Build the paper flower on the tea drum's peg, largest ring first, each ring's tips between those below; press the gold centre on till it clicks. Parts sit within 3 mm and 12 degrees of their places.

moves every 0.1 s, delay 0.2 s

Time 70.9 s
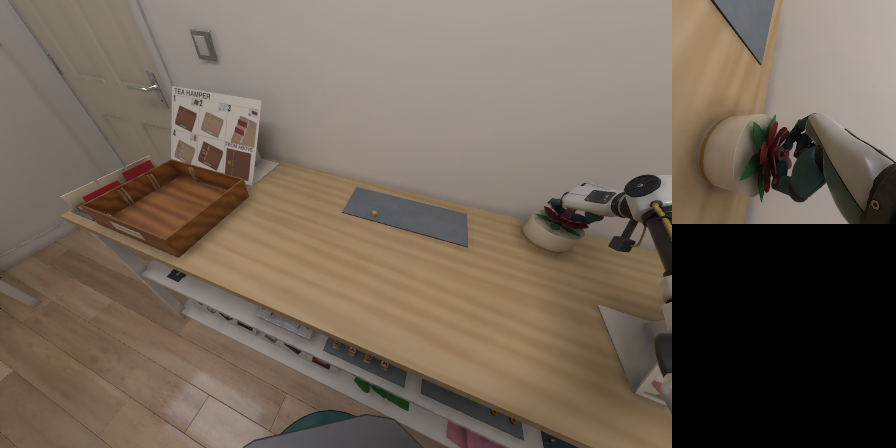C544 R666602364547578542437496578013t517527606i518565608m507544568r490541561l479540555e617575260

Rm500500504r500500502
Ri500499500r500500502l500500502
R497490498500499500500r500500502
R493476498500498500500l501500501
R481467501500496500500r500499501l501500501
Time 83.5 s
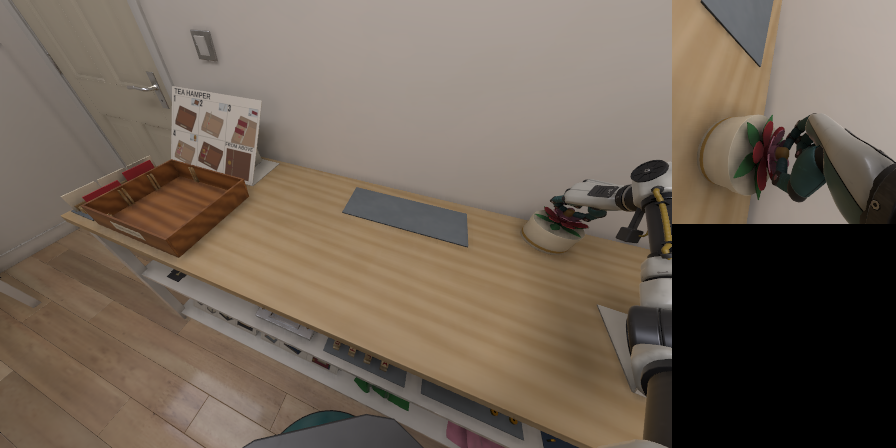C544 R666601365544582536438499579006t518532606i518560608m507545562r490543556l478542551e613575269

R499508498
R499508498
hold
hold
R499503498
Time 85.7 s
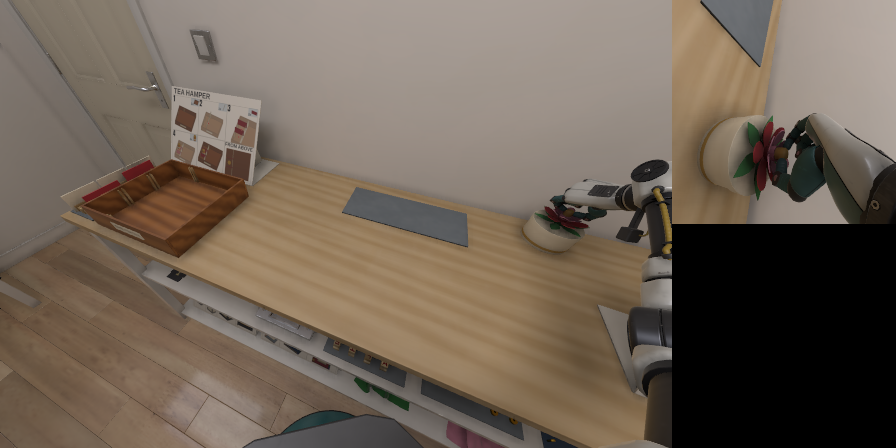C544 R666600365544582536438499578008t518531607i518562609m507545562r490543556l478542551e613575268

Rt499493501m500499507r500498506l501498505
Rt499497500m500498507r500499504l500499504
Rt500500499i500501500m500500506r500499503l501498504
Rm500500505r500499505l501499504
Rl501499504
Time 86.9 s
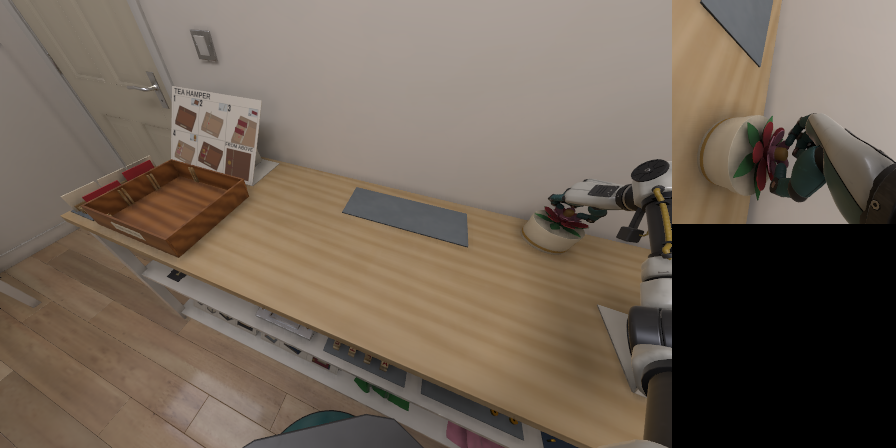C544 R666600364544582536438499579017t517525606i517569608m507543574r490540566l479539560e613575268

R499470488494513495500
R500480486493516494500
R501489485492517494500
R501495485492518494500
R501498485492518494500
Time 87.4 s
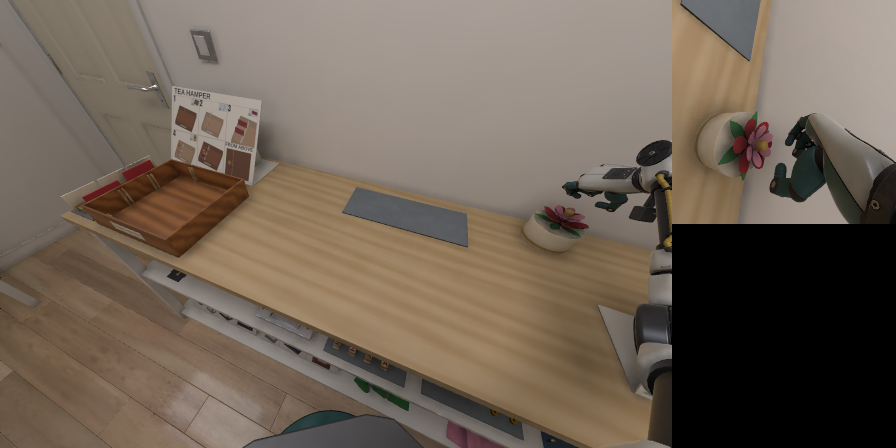C544 R667588360555581521453509588017t517525606i517569608m506543574r490540566l479539560e613574268

R501500485492519494500
R501500485491519495500
R501500485491519496500
R501500486491518496500
R501501485490518496500
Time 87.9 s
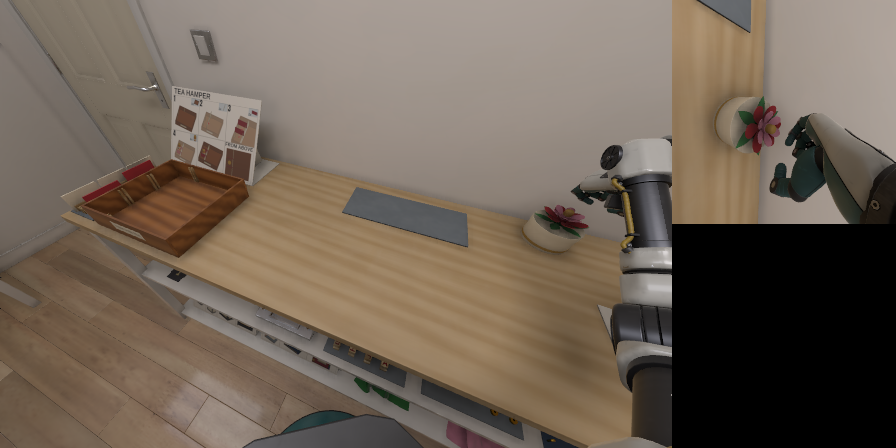C544 R669588352564577492483525595017t517525606i517569608m506543574r490540566l479539560e608578274

R501501485490518496500
R501500486491516496500
R501500489492514497500
R500499491494510498500
R499499493496507499500
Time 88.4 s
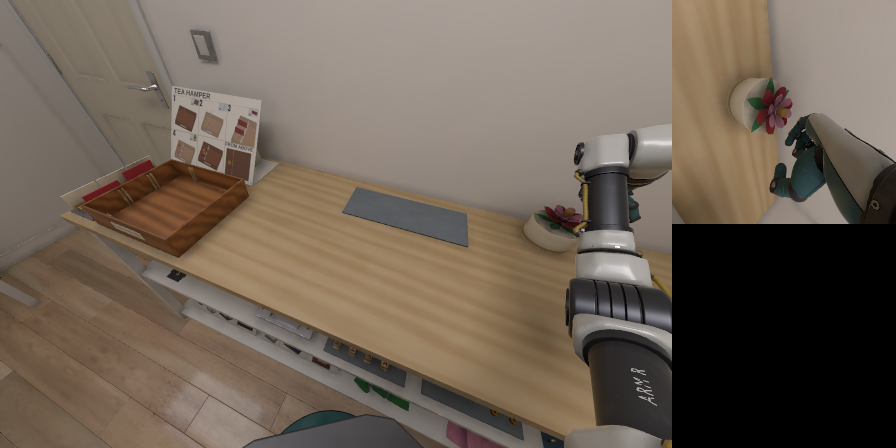C544 R670588345561570463511539592017t517525606i517569608m506543574r490540566l479539560e600578284

R499498495498504499500
hold
hold
hold
hold
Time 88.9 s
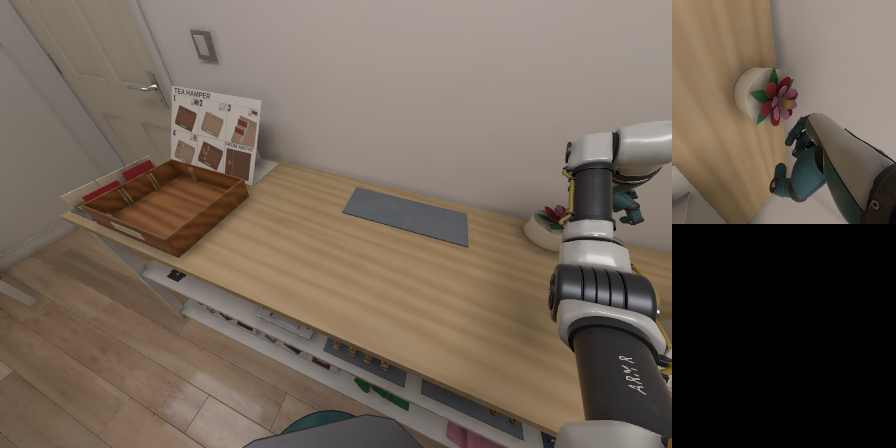C544 R670588343558567454520543588017t517525606i517569608m506543574r490540566l479539560e598577286

hold
R500499498
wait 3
R499497498
R499494498
R499489498e498489501
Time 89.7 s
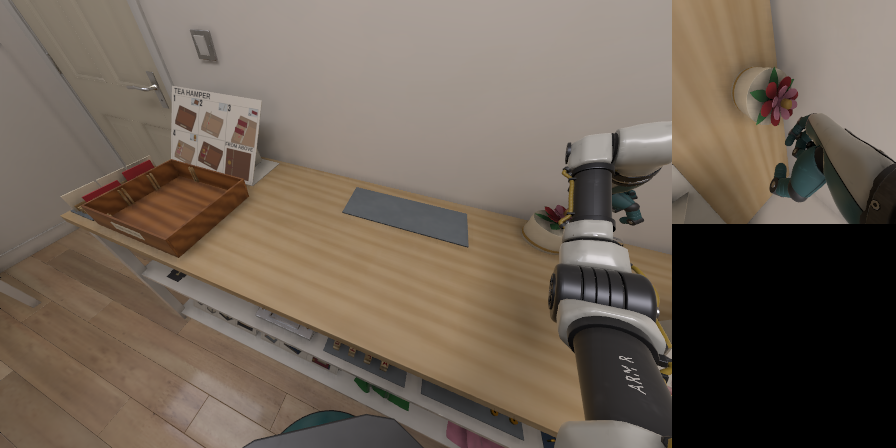C544 R671589343559567454520543588017t517525606i517569608m506543574r490540566l479539560e598577286

R498483498e497481501
R499476498501500500500e496473500
R499473497e495469501
R499471498e495466502
R498472498e494466502
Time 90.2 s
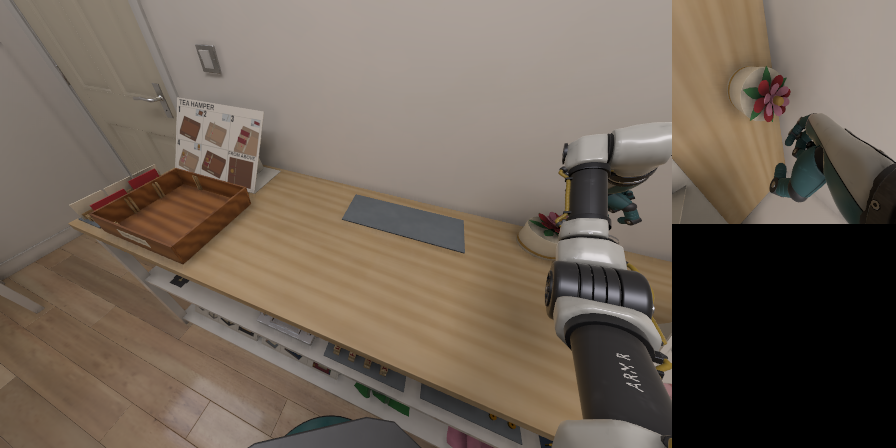C543 R670588346559567455520542588017t517525606i517569608m506543574r490540566l479539560e596577289

R498474499e495468501
R498476498e496470500
R499477498e496470500
R499476498e496469500
R499477498e496469500
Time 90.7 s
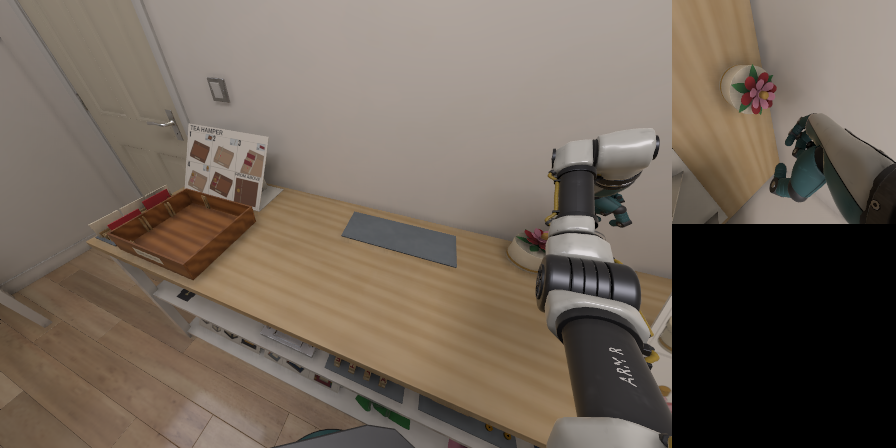C540 R669589352559567455520542588017t517525606i517569608m506543574r490540566l479539560e593574296

R498477498e497470500
R498478498e497471499
R498477498e497469500
R499475498e497467500
R498474499e497466500
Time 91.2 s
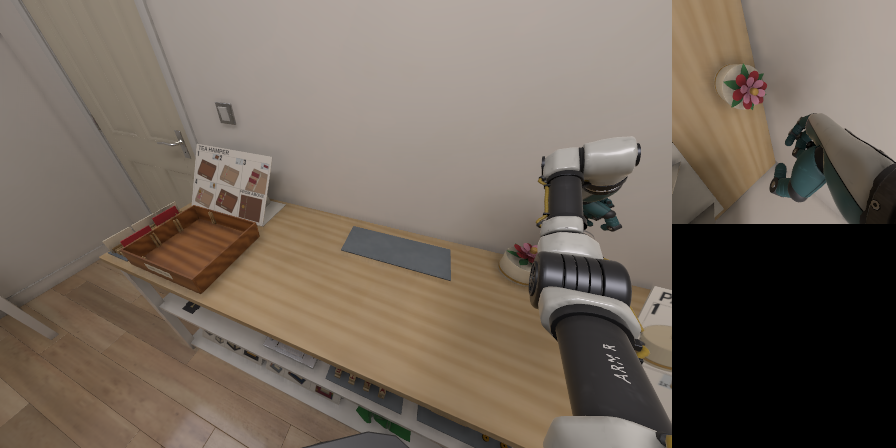C538 R668591357559567455520543588017t517525606i517569608m506543574r490540566l479539560e590572300

R498475499e497467500
R498476498e497468500
R499477497e498469500
R498477498e498470500
R498476498e498470500
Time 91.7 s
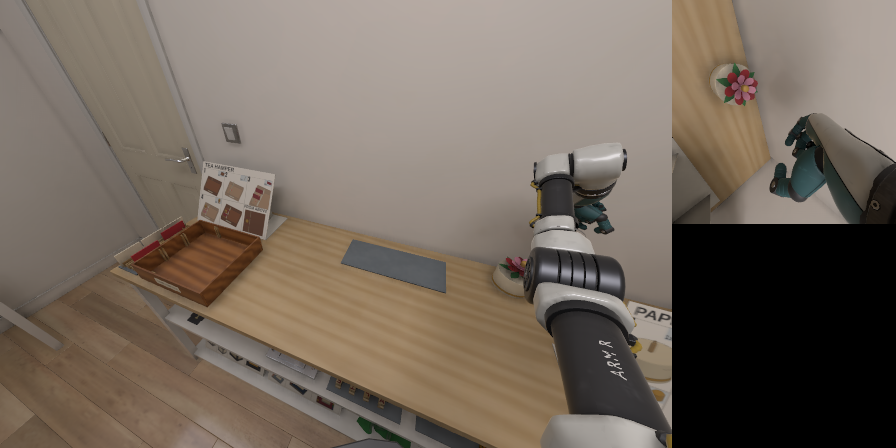C536 R667592361559567454520543588017t517525606i517569608m506543574r490540566l479539560e588570304

R498476498e498470500
R498477497e499471500
R498479498e499472499
R498482498e499475499
R498488498e499481500
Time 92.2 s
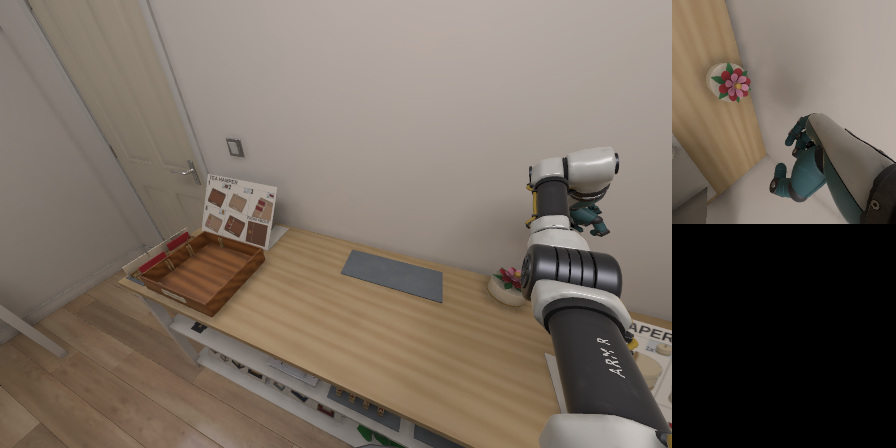C536 R667593363559567454520543588017t517525606i517569608m506543574r490540566l479539560e587570305

R498494497
hold
hold
hold
hold
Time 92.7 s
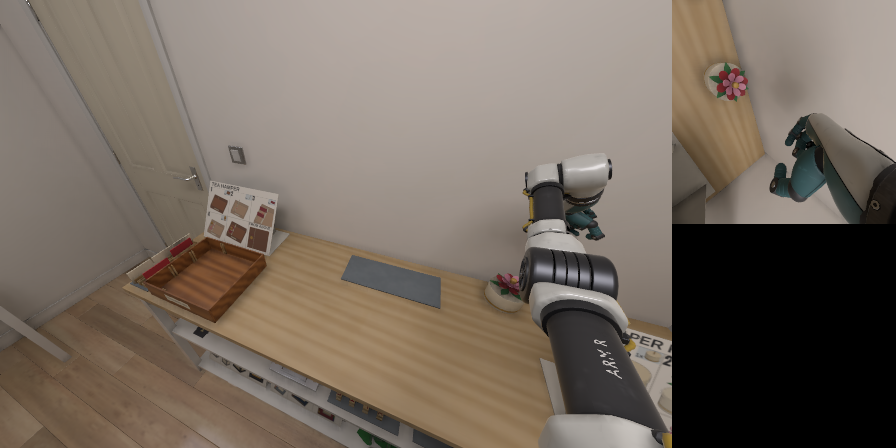C535 R667595364559567455520543588017t517525606i517569608m506543574r490540566l479539560e587570306

hold
Rt500500501i500501501
Rt501495508i500507510m500501510
Rt500483516i501520517m499510530
Rt500472516i505530514m499538546
Rt500470508i505524505m500553538
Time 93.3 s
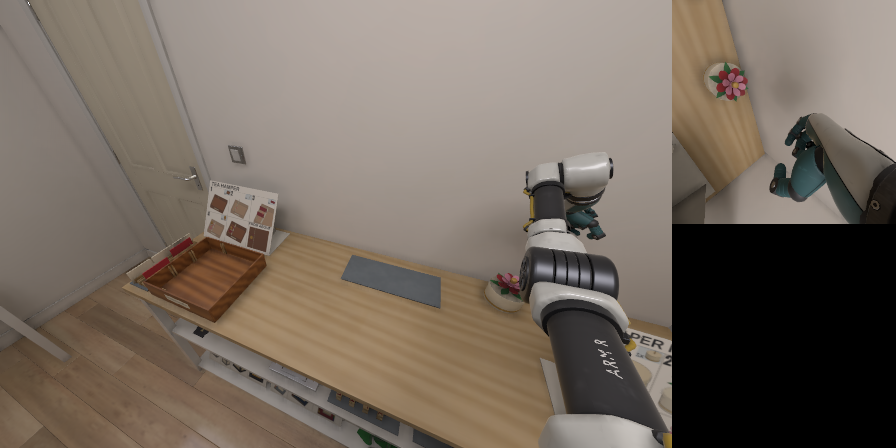C535 R667595364559567455520542588019t517523609i517572612m506543577r490540566l479539560e587570306

Rt498482501i505511500m502545518
Rt498491499i503505499m502526502
Rt498497499i502503499m501514499
hold
hold
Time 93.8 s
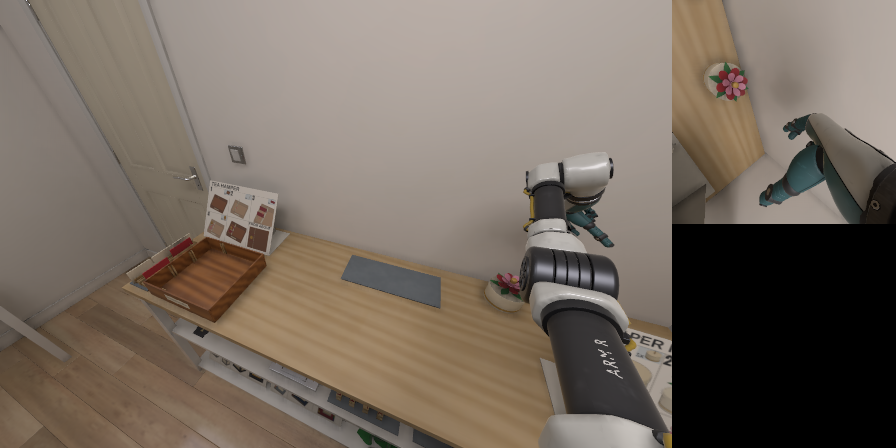C535 R667595364559567455520543588096t516489623i523605625m506601625r490540566l479539560e587570306

B495498494
B485494483
R500497494500500500500 B474489470
B466486461
B461485455
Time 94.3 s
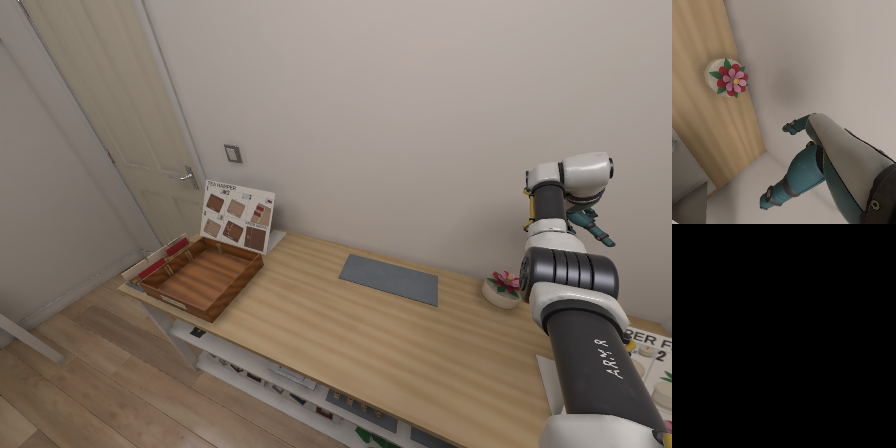C536 R667595363559567454520543588096t515488623i524602625m506607625r490540566l479539560e589570303

B461485456
B465487461
B474490471
B486494483
hold
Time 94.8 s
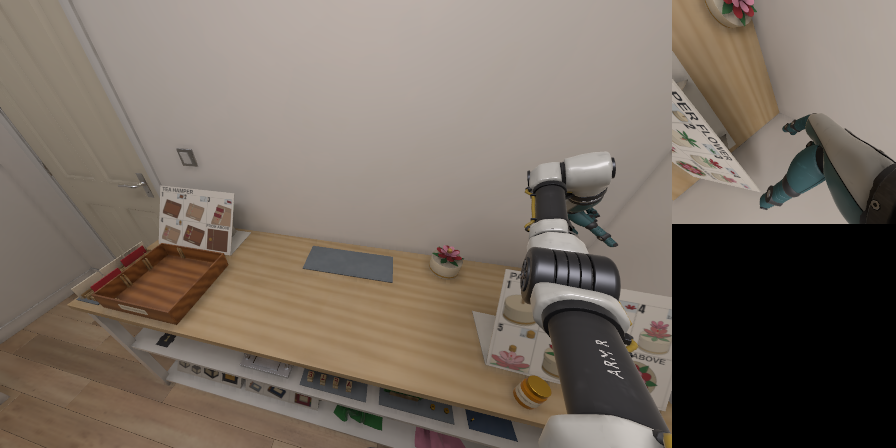C535 R666595364558567455520542588096t515488623i524602625m506607625r490540566l479539560e585570307

hold
hold
hold
hold
hold
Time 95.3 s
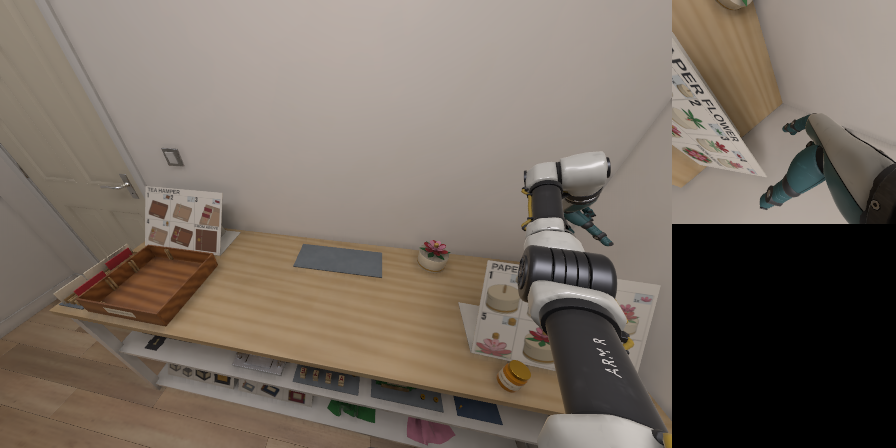C535 R666595364559567454520543588096t515488623i524602625m506607625r490540566l479539560e587569305

hold
hold
hold
hold
hold
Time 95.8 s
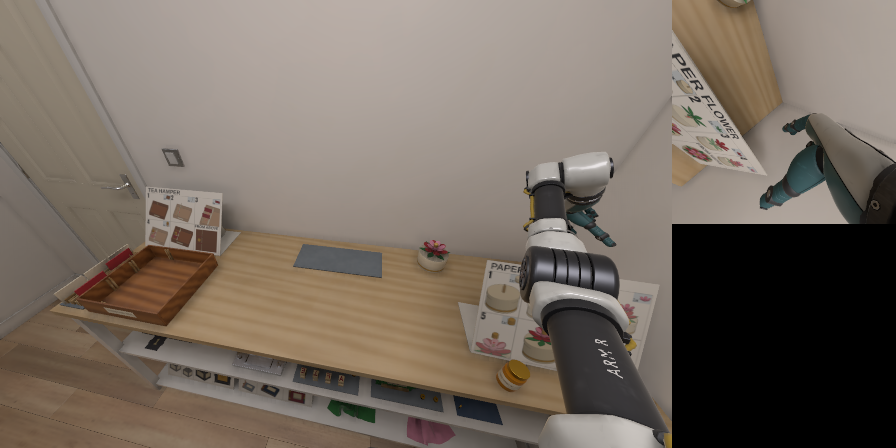C535 R667595364559567454520543588096t515488623i524602625m506607625r490540566l479539560e587569306

hold
hold
hold
hold
hold
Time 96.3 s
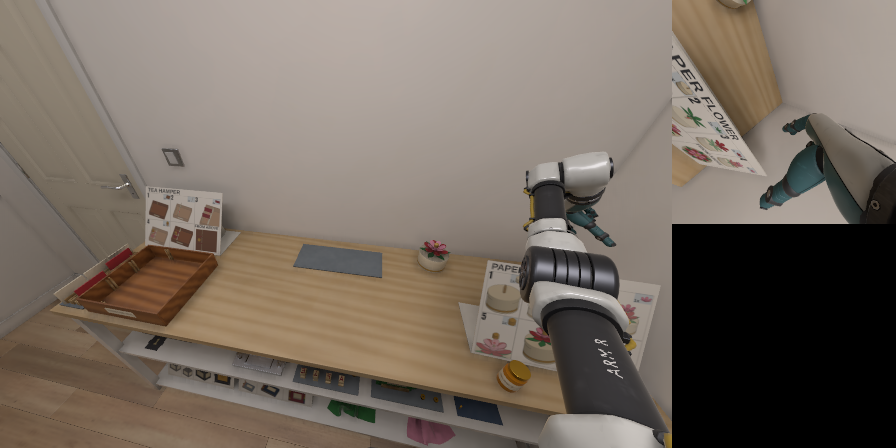C535 R667595364559567454520543588096t515488623i524602625m506607625r490540566l479539560e587570306

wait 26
R497512496t500508501i500498500m500494500
R496526494t500516501i500490500m500487500
R496540492500501499500t500515501m500487501
R497543491t500512500i500494498m500487500
R496543488t500513500i500492499m500488500
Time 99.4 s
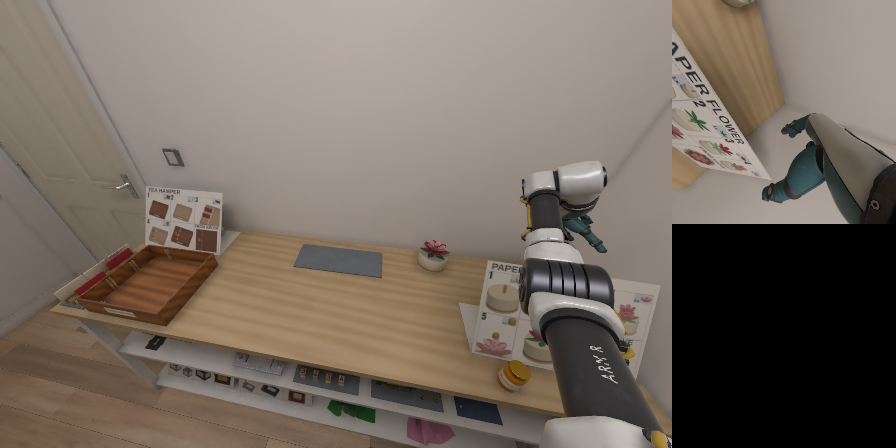C535 R666603363559567454520543588077t515502624i523592626m506595625r490540566l479539560e588578303

R495537486t500514500i500489500m500488500
R495531485t500513500i500487500m500488500
R495526486t500510500i500488500m500488500
R496521487t500509500i500488500m500488500
R497516489t500508500i500488500m500489500
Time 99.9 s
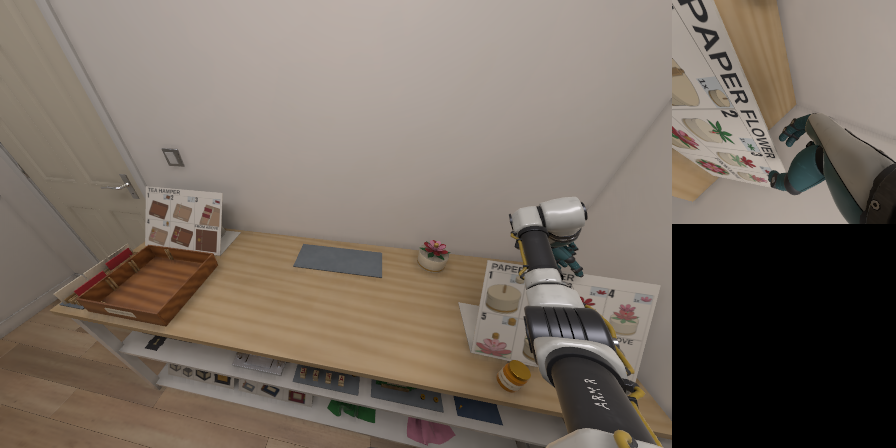C535 R665620358559566454521542588044t515519624i523579625m506578625r490540566l479539560e592592295

R498508493t500502499i500498499m500498499
Rt501512497i500494499m500494498r500500498l500501498
Rt500502500i500498500m500498500r501500500l501500500
Rt501511497i499492499m500493498r500500498l501500499
Rt499497501i500499500m500500501r500500501l500500501
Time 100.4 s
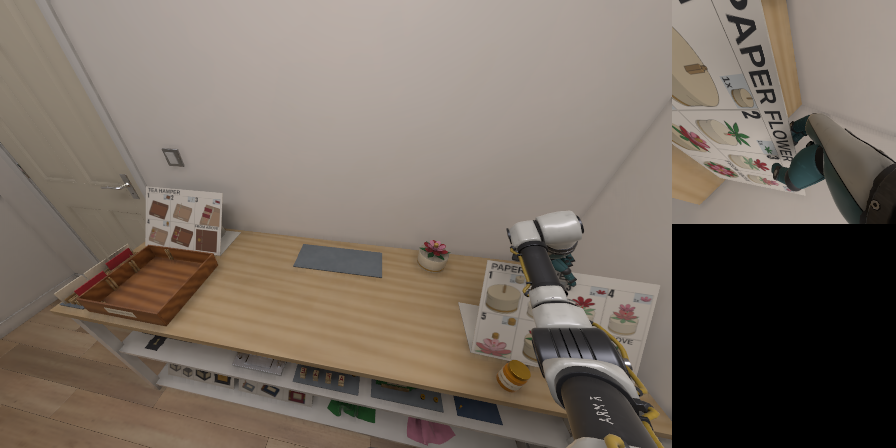C535 R664626355559567454521542588020t516531623i523567625m506566624r490540565l478539559e594597289

Rt500502500i500499500m500499500
Rt499498502i501499501m500498502l500500501
Rt499501501
Rt499502501i500496501m500496501
Rt500504500i500495500m500494500
Rt500504500i500494500m500494500
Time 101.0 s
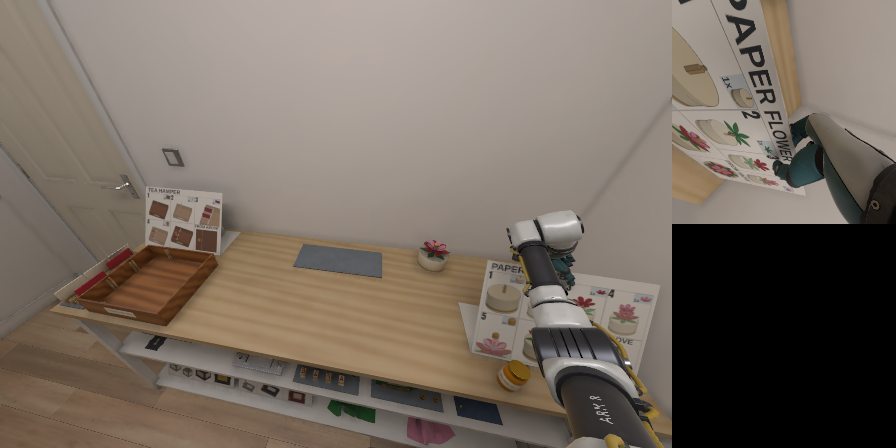C535 R664626355559567454521543588013t515533624i524562625m506561626r490540566l479539560e594597289

Rt500504500i500494500m500499499
Rt500504500i500494500
Rt500504500i500494499
Rt500504500i500499499
Rt501506498i499495498m500497499
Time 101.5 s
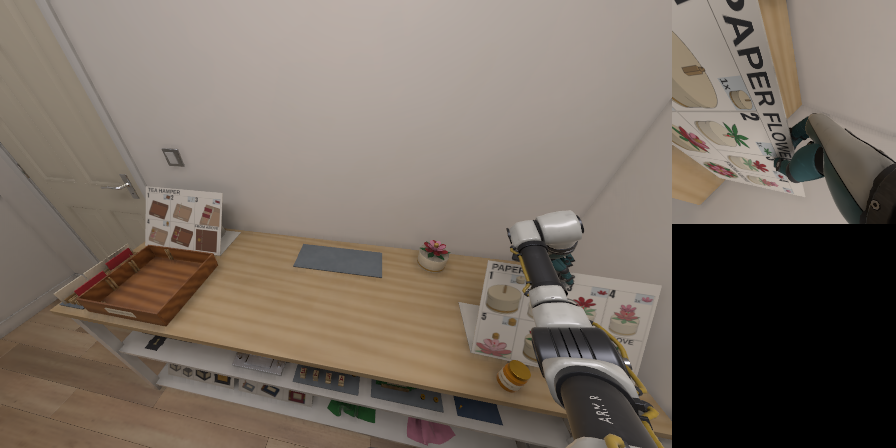C535 R664626355559567454521543588002t515539624i524554626m506558625r490540566l479539560e594597289

Rt502516493i497490496m499492496r500500498l500500498
Rt503524488i496483493m499488494r500500497l501500497
Rt503525488i495483493r500500497
Rr500500497l501501497
Rr500500497
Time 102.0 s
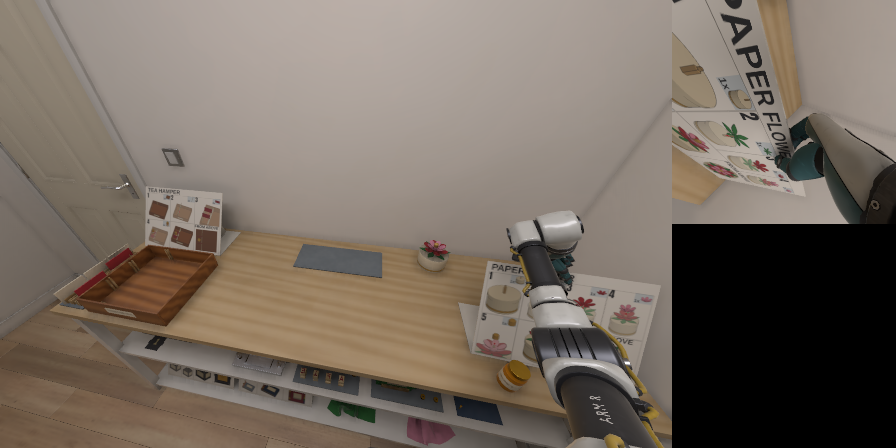C535 R664627355559567454521543588000t516542624i526553626m506555624r490540563l479539557e594597288

Rr500500497l500500498
R498496498r500500497l500500498
hold
Rr500501497l500501498
R499497498500501499500
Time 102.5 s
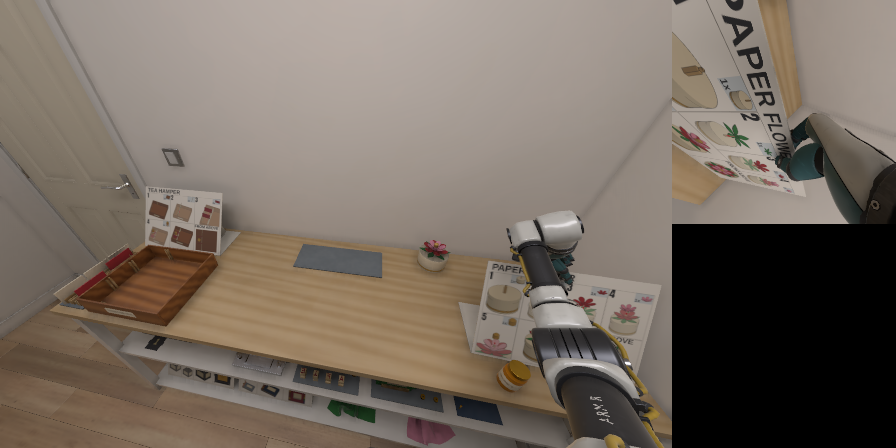C535 R664626355559567454521543588000t515542624i520554626m506555624r490540559l479540554e594597288

hold
Rt503524488r499501499l500501499
R498496497
R497494492
R497491487i499483492r500502499
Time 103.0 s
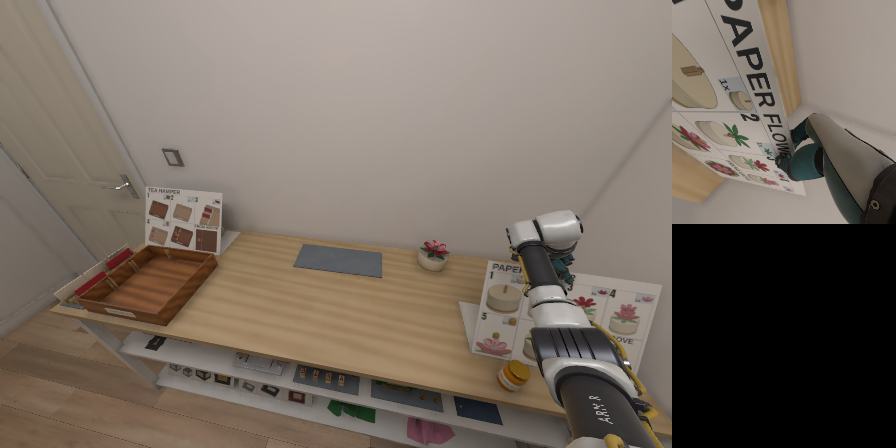C535 R664626355559566454522542588000t514542623i520554626m506555624r490541557l478541552e594597288

R497490484
R496490484
Ri503482492m499492496
R497495495500500500500
hold
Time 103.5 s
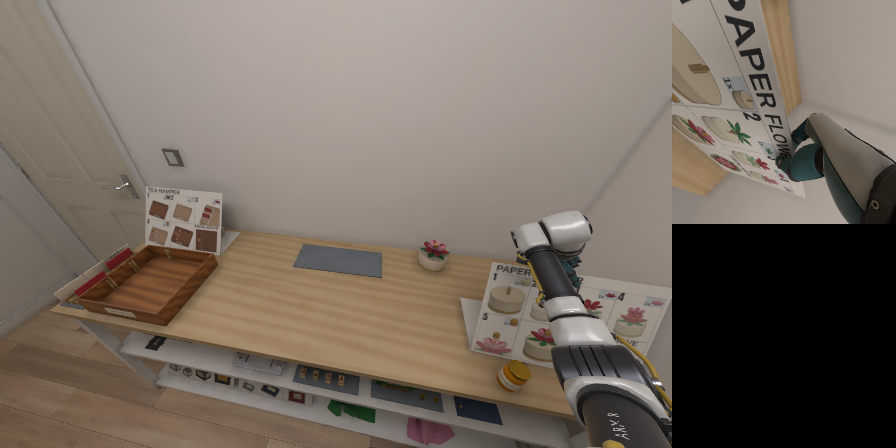C535 R663623350559566454522542588000t514541623i517553625m506554623r490543556l478542551e599599282

Rt500525488i498484493
Ri497485494m500493497
hold
hold
R499499498t499524488i498483492m500492496
hold
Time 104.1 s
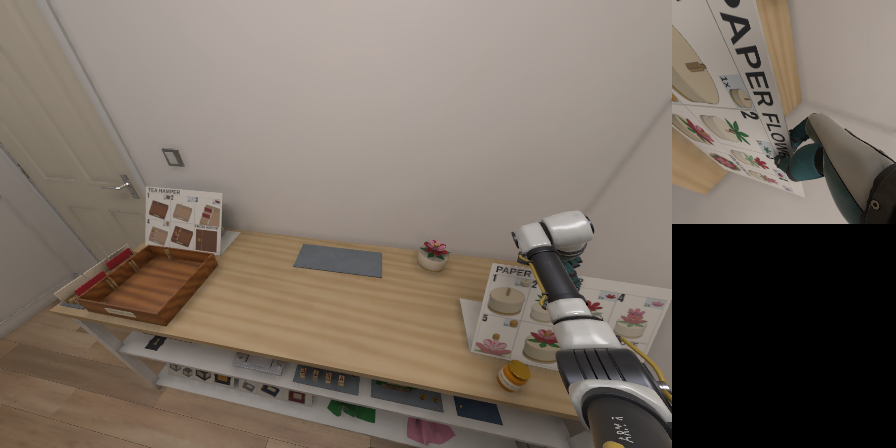C535 R663623349559566454522542588000t516542623i522554626m505554624r490543556l478542551e600599280

Rt498524488i498484493
Ri497486494
hold
Rt498525488i495488495
R495496499
R488496500
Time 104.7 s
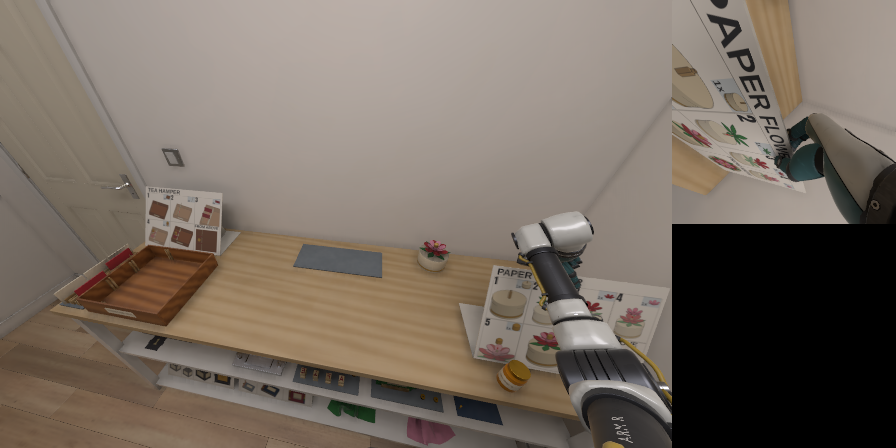C535 R663624349559566454522542588000t516541624i526553626m506554624r490543556l478542551e600599280

R477497502i495486494
R468497504
R459497507
R454497508
R450498509
